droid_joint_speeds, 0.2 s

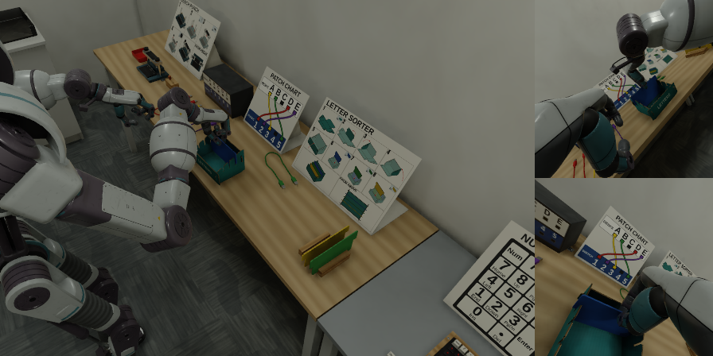R joints 39 1 -52 94 -19 -96 57, 648 119 119, 11 -15 -98, 97 -20 14, 0, tips 22 48 152, 25 66 155, 9 56 79. L joints -24 51 13 130 50 -37 -2, 450 347 162, 28 -12 -95, -87 39 -31, 16, tips 24 -32 133, 25 -84 135, 9 -54 93. Torso joints 558. Base. Camera 77 -884 1052, 44 56 -70, 79 -62 0

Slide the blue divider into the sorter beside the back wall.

[-0.03, 0.02, -0.03, -0.01, -0.06, 0.06, 0.05, 1.00, 0.000, 0.000, 0.000, 0.000, 0.000, 0.000, 0.000, 0.000, 0.000, 0.00, 0.00, 0.00, 0.00, 0.00, 0.00, 0.00, 0.86, 0.000, 0.000, 0.000, 0.000, 0.000, 0.000, 0.000, 0.000, 0.000, 0.000, 0.000, 0.000, 0.00]
